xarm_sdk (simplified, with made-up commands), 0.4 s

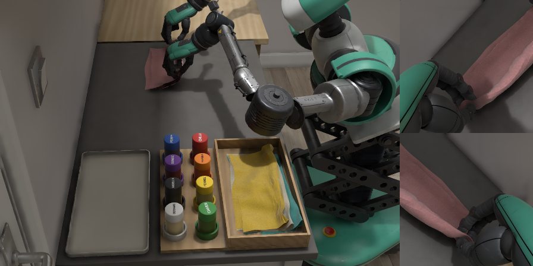R 605 -202 38, 10 2 -100, 98 19 10, 0, tips 17 43 122, 24 57 125, 6 57 124, -10 43 56, -22 42 51. L 602 -10 40, 9 -2 -100, -96 25 -9, 0, tips 17 -44 121, 24 -57 125, 6 -55 123, -10 -43 56, -22 -42 51. Base. Camera 630 1296 863, -6 -78 -63, -100 6 1
right.set_servo_cartesian([605.2, -202.1, 37.6, 174.3, -0.3, 100.8])
right.set_gripper_position(0)
right.move_thumb(16.8, 42.8, 122.1)
right.move_index(23.7, 57.1, 124.8)
right.move_middle(5.9, 56.5, 124.4)
right.move_ring(-10.1, 43.1, 55.9)
right.move_little(-21.8, 41.8, 50.9)
left.set_servo_cartesian([602.0, -10.1, 40.4, -174.7, 0.2, -104.6])
left.set_gripper_position(0)
left.move_thumb(16.5, -44.3, 121.4)
left.move_index(23.6, -56.9, 124.5)
left.move_middle(5.8, -55.0, 123.3)
left.move_ring(-10.0, -42.8, 55.9)
left.move_little(-21.8, -41.6, 50.8)
base.move(0.0, 0.0, 0.0)

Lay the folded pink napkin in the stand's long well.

right.set_servo_cartesian([616.7, -202.0, 66.9, 174.8, -0.5, 100.8])
right.set_gripper_position(4)
right.move_thumb(16.7, 52.1, 118.7)
right.move_index(22.5, 50.4, 122.4)
right.move_middle(5.7, 51.1, 122.0)
right.move_ring(-10.2, 43.3, 55.8)
right.move_little(-21.4, 41.7, 51.1)
left.set_servo_cartesian([613.6, -10.5, 69.4, -175.3, 0.1, -104.7])
left.move_thumb(16.3, -52.1, 118.2)
left.move_index(22.4, -50.9, 122.4)
left.move_middle(5.6, -50.4, 121.2)
left.move_ring(-10.1, -43.0, 55.8)
left.move_little(-21.4, -41.6, 50.7)
base.move(-0.2, 0.3, 0.0)
